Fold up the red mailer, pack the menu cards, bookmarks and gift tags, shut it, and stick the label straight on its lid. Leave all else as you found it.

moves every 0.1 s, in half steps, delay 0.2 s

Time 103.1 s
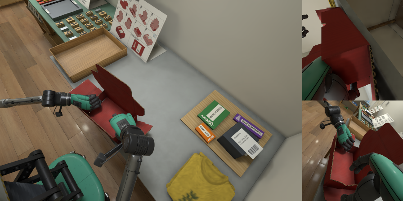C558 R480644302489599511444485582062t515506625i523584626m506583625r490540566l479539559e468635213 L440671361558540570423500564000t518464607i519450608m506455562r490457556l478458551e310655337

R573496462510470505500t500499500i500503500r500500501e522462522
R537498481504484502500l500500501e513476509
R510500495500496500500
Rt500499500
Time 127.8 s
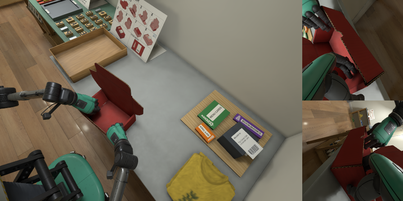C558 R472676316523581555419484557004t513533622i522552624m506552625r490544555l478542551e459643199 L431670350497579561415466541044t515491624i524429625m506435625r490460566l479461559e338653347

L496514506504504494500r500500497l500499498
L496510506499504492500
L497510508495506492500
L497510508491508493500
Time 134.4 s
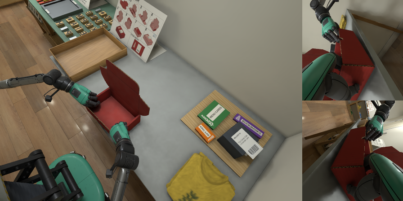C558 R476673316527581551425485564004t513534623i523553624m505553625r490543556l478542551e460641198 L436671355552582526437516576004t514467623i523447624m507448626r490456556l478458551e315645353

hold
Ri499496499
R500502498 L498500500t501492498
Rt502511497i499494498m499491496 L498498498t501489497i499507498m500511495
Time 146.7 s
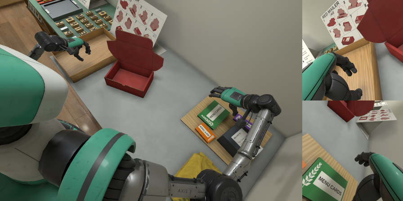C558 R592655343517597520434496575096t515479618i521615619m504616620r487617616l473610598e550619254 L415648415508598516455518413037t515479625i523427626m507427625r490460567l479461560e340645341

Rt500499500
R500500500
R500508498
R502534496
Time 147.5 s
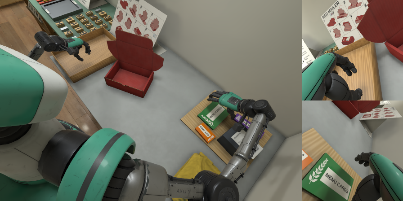C558 R592666341517597519434497575096t515478618i521615619m504616620r487617616l473610598e548623253 L415648415508598516455518413037t515479625i523427626m507427625r490460567l479461560e340645341

R500536498
R498530500
R500528500
R500516500
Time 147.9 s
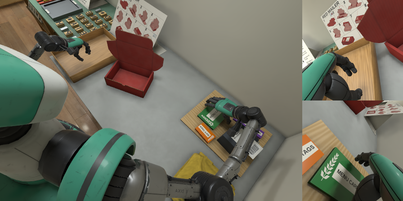C558 R592676341517597519435497576096t515478618i521615619m504616620r487617616l473610598e547626254 L415648415508598516455518413037t515479625i523427626m507427625r490460567l479461560e340645341

hold
hold
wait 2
R500500500
R500502500
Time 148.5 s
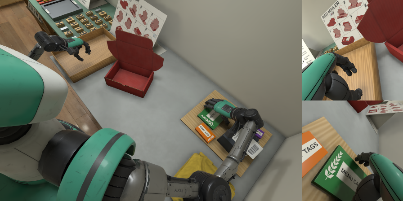C558 R592678341518597519435497576096t515478618i521615619m504616620r487617616l473610598e546627254 L415648415508598516455518413037t515479625i523427626m507427625r490460567l479461560e340645341

R500504500
R500504500
R500504500
R500506500
R500506500
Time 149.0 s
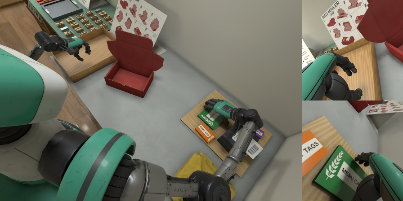C558 R592679341518597519435497576096t515478618i521615619m504616620r487617616l473610598e546628255 L415648415508598516455518413037t515479625i523427626m507427625r490460567l479461560e340645341

R500504500
R500498500
hold
Rt501501500
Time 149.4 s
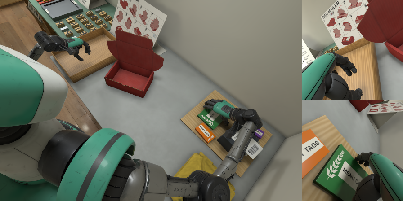C558 R592679341518597519435497576096t514478618i521615619m504616620r487617616l473610598e546628255 L415648415508598516455518413037t515479625i523427626m507427625r490460567l479461560e340645341

hold
R500500498
hold
Rt500505503i500493504m500494503r500495503l499491506
R500496500
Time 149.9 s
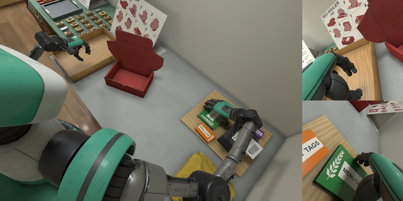C558 R592679341518597519435497576096t515479618i521615619m504616620r487617616l473610598e546628255 L415648415508598516455518413037t515479625i523427626m507427625r490460567l479461560e340645341

R500494500t500504502i500497501m500494503r500495503
R502496500t500505503m500495503r500495503l500496502
R502496500m500495502r500495503l500495502
Rt500505502m499500500r500495502l500495502
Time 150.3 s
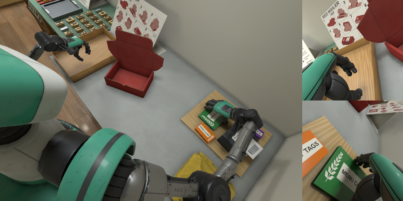C558 R592678341518597519435497576096t515483621i521611621m504609624r487610620l472599605e546627255 L415648415508598516455518413037t515479625i523427626m507427625r490460567l479461560e340645341

Rt500507502m500501499r500495501l500495502
Ri500501500r500495500l500494501
Rt500503501r500496500l499495501
R498500500t500505501i500497501m500497501r500502500l499515493
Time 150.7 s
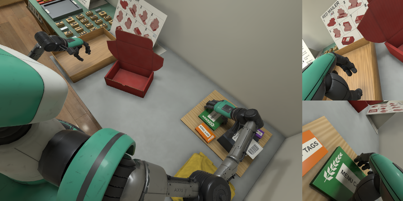C558 R592678341518597519435497576096t515490623i521612621m504609624r488603622l473588609e546627255 L415648415508598516455518413037t515479625i523427626m507427625r490460567l479461560e340645341

Rt501518503i500490503m500494501
Rt501531503i500484504m500490501
Rt501531503i499485504m500490502
Rt501534503i499481506m500486502r500498500l499503499
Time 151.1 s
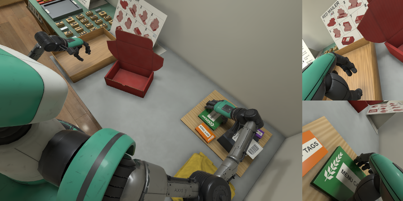C558 R592678341518596519435497576096t515493624i521609622m504607624r487605622l473599605e546627254 L415648415508598516455518413037t515479625i523427626m507427625r490460567l479461560e340645341

Ri500480506r500496500l499501500
Ri501481505m501483501r500496500
Rt500527501r500497500l500499501
R500504502
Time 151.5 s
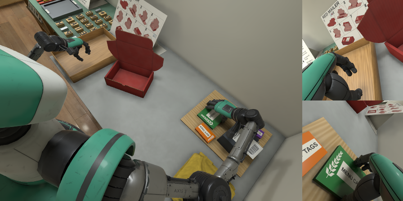C558 R592677341517596521435495576092t515499626i519605624m504607625r488601622l472600605e546627254 L415648415508598516455518413037t515479625i523427626m507427625r490460567l479461560e340645341

R500496500
R498486500t500529500m500482500
R498480500t502522496i501484503r500495500l500496502
R500464500t502515495i500487501m500493500r500493500l500495503
R500444498t502523489i500474495m500478498r500489500l500491504
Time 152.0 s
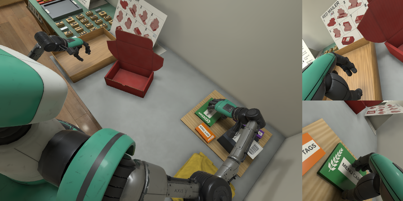C558 R592675341517597520435496576050t515524627i520590628m504589625r488600622l472600605e547626254 L415648415508598516455518413037t515479625i523427626m507427625r490460567l479461560e340645341

R498432498i500477494r500487500l500487503
R498454500t498491503i501520498m500501500r500498500l500498501
R500482500t498484507i501525501m500505501r500497500l500497500
Rt498487506i500513500m500499501r500495500l500496500
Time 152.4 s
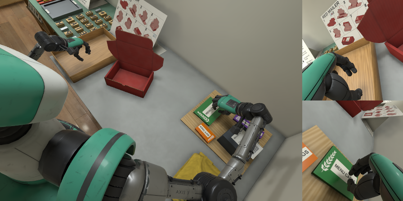C558 R592665341518596519435497576006t517547617i520565624m504571624r488588622l472589609e548623253 L415648415508598516455518413037t515479625i523427626m507427625r490460567l479461560e340645341

R500500500t500497501i500498499m500495500r500495500l500495500
Rt500502500i500495500m500495500r500495500l500496500
Ri500495500m500495500r500495500l500496500
Rt500501500i500495500r500495500l500496500
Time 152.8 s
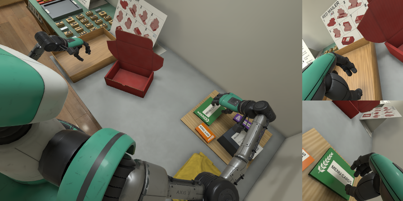C558 R592663341518597519435497576031t515532624i521585625m504572625r488582622l472583609e549622253 L415648415508598516455518413037t515479625i523427626m507427625r490460567l479461560e340645341

Rt500501500i500495500m500495500r500495500l500496500
Ri500495500m500495500r500495500l500496500
Rt500501500i500495500m500495500r500494500l500496500
Rt500502500i500495500m500495500r500494500l500496500
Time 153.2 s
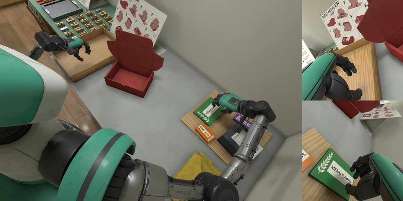C558 R592663341518597519435497576024t515534624i521579625m504567625r488577622l472579609e549622253 L415648415508598516455518413037t515479625i523427626m507427625r490460567l479461560e340645341

Ri500495500m500495500r500494500l500495500
Rt500502500i500495500m500495500r500494500l500495500
Rt500502500i500495500m500495500r500494500l501495500
Rt500502500i500495500m500495500r500494500l501494500
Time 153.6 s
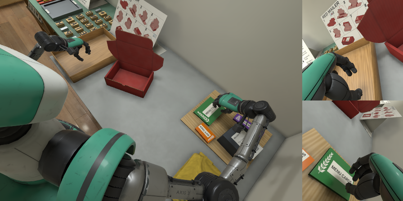C558 R592663341518597519435497576015t515536624i521572625m504559625r488568622l472572609e549622253 L415648415508598516455518413037t515479625i523427626m507427625r490460567l479461560e340645341

Rt500502500i500495500m500495500r500494500l500495500
Rt500503500i500495500m500495500r500494500l500495500
Ri500495500r500494500l500494500
Rt500503500i500495500r500494500l500494500
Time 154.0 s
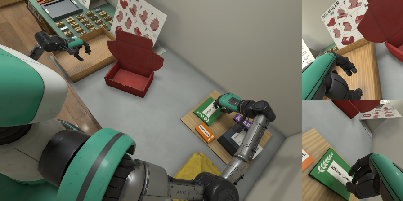C558 R592663341518597519435497576007t515538624i521566625m504554625r488561622l473566610e549622253 L415648415508598516455518413037t515479625i523427626m507427625r490460567l479461560e340645341

Rt499500500i500494500m500504500r500499500l500497500
R498500502498500502500t500490500i500502500m500512500r500508499l500505500
R496500504496500504500t500484500i500509500m500518500r500511499l500511500
R494502504496500504500t500481500i500515500m500519500r500513500l499515500
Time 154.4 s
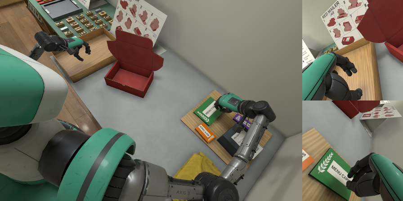C558 R592663341517597519435497576001t515540624i521559625m504553625r488556622l472560610e549622253 L415648415508598516455518413037t515479625i523427626m507427625r490460567l479461560e340645341

R494502504494498504500t500481500i500517500m500515500r500514501l500516500
R494502504494498506500t500482500i500517500m500517500r500518500l500517500
R494502504494500506500t500482500i500517500m500518500r500521500l501515499
R494502504494500506500t500482500i500517500m500518500r500520500l501513497
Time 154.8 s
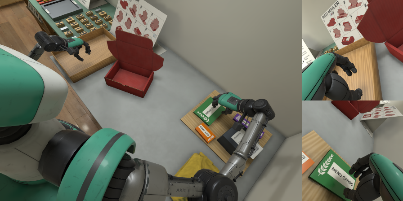C558 R591663342513598516435497576044t515517624i521577626m504576625r488573622l472579610e549623257 L415648415508598516455518413037t515479625i523427626m507427625r490460567l479461560e340645341

R494502506494500504500t500483500i500517500m500517500r500518500l501513495
R494502506496500504500t500483498i500516498m500517499r500515499l500515493
R496502504496500506500t500484494i500515494m500517495r500517495l500514492
R496502504494500506500t500486493i500512493m500514494r500513495
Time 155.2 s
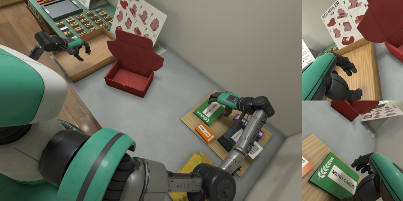C558 R589664343509599512435497576091t515494625i521601625m504599626r488599622l473598606e549623260 L415648415508598516455518413037t515479625i523427626m507427625r490460567l479461560e340645341

R494502504494500506500t500491495i500508495r500509496
R494502504494498504500r500504498l500505497
R494502504494498504500l499504497
R494502506494500506500
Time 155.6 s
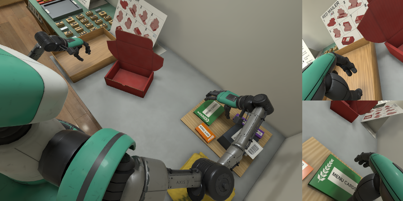C558 R588664344505599509435496576096t515478618i521614619m504615620r487614617l472609599e549623263 L415648415508598516455518413037t515479625i523427626m507427625r490460567l479461560e340645341

R494502504494500506500t500500499
R494502506496500506500t500501500l500501499
R494504504496500506500
R496502504
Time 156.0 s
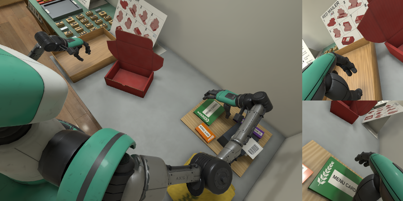C558 R587665345501600505434497575096t515477617i521615618m504616620r487616616l472613596e549623267 L415648415508598516455518413037t515479625i523427626m507427625r490460567l479461560e340645341

R498502502498500500500
R500502500
R500504498
hold
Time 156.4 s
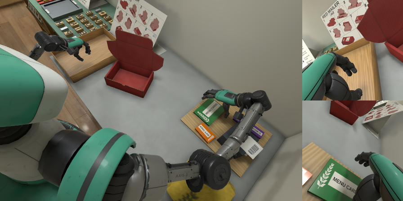C558 R586666345498600502435497576096t515478618i521615618m504616620r487616616l472611597e548623269 L415648415508598516455518413037t515479625i523427626m507427625r490460567l479461560e340645341

R500502500
R500502500
R500504500
hold
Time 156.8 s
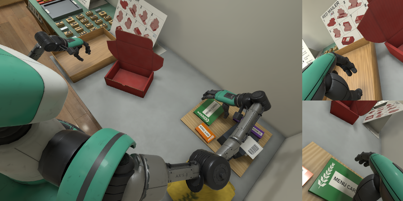C558 R586666345498600502435497576096t515478618i521615618m504616620r487616616l472611597e548623269 L415648415508598516455518413037t515479625i523427626m507427625r490460567l479461560e340645341

R500502500
R500502500
R500504500
R500504500
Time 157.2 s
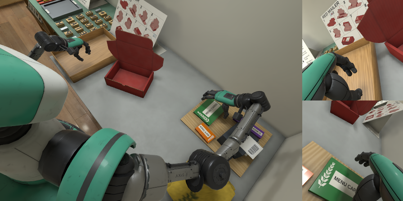C558 R586667345498600503435497576096t515478618i521615618m504616620r487616616l472611597e548623269 L415648415508598516455518413037t515479625i523427626m507427625r490460567l479461560e340645341

hold
R500502500
R500504500
R500508500
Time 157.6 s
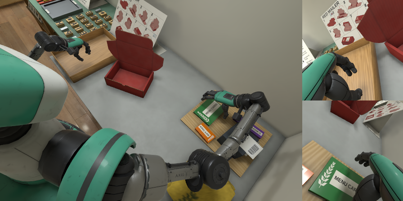C558 R586668345498600502435497576096t515478618i521615618m504616620r487616616l472611597e548623269 L415648415508598516455518413037t515479625i523427626m507427625r490460567l479461560e340645341

R500514500
R500516500
R500516500
R500512498
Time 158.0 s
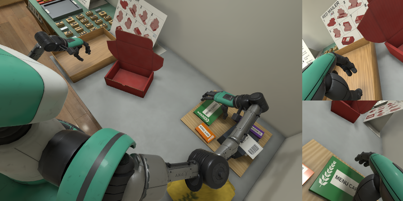C558 R586670345498600502435497576096t515478618i521615618m504616620r487616616l472611597e547624270 L415648415508598516455518413037t515479625i523427626m507427625r490460567l479461560e340645341

hold
hold
hold
hold
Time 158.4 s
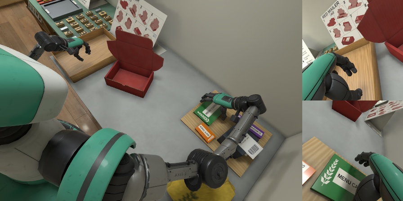C558 R586673345498600502434497575096t515478618i521615618m504616620r487616616l472611597e547625270 L415648415508598516455518413037t515479625i523427626m507427625r490460567l479461560e340645341

R498508500
R498518502
R498522502
R498520502
R498520500
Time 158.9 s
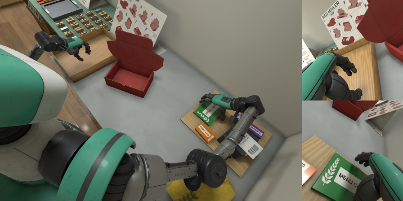C558 R586676345498600502435497576096t515478618i521615618m504616620r487616616l472611597e547626271 L415648415508598516455518413037t515479625i523427626m507427625r490460567l479461560e340645341

R498520500
R500512500
hold
R500502498
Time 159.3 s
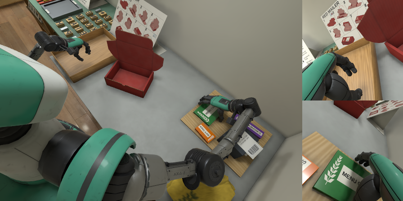C558 R585679346498600502434497575096t515478618i521615618m504616620r487616616l472611597e546627271 L415648415508598516455518413037t515479625i523427626m507427625r490460567l479461560e340645341

hold
Rt500503502i500498502m500497502r500497502l500492506
R500498500t500505503i500496503m500495503r500495503l500490506
R500496500498500500500i500495503m500495503r500495503
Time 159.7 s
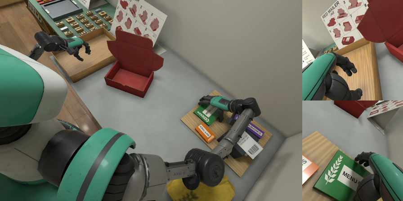C558 R585679346498600502434497575096t515478618i521615619m504615620r487615617l472609599e546627271 L415648415508598516455518413037t515479625i523427626m507427625r490460567l479461560e340645341

R500496500t500506503i500493504m500495503r500495503l500496502
R500494500t500506503i500494503m500495503r500495503l499495502
R500496500500500498500t500505503i500499500m500495502r500495502l499494503
R500498500t500505502m500494501r500494501l499495502
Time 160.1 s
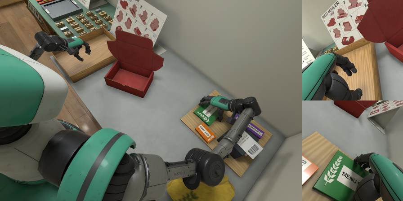C558 R585678346498600501434498575096t515484621i521609623m504609624r487609621l473595607e546626271 L415648415508598516455518413037t515479625i523427626m507427625r490460567l479461560e340645341

Rt500506502m500495500r500495500l500494501
Rt500504501i500500499m500499500r500501500l500501499
Rt500510503i500495502m500499501r500499500l500511496
Rt500517505i500492503m500496501r500498501
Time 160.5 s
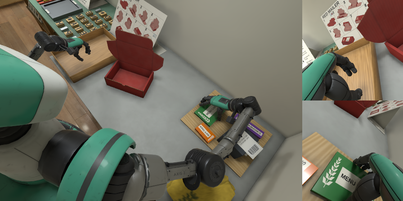C558 R585678346499600501434499575096t515486622i521606624m504605625r487605621l472588609e546626271 L415648415508598516455518413037t515479625i523427626m507427625r490460567l479461560e340645341

Rt501521505i500490503m500494501
Rr500497501
Rt500519504
hold
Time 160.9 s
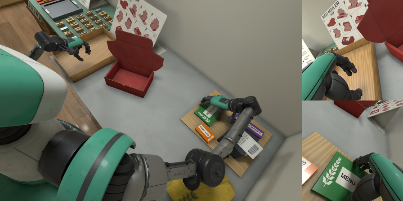C558 R586678345499600501434499575096t515488623i521606624m504605625r487605622l472599605e546626271 L415648415508598516455518413037t515479625i523427626m507427625r490460567l479461560e340645341

Rt500522504i500488503m500493500
Rt500531504i500484504m500490501r500496501
Rt500533504i500483504r500495501
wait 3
R500492500
R498482500
R500472500
R500464498
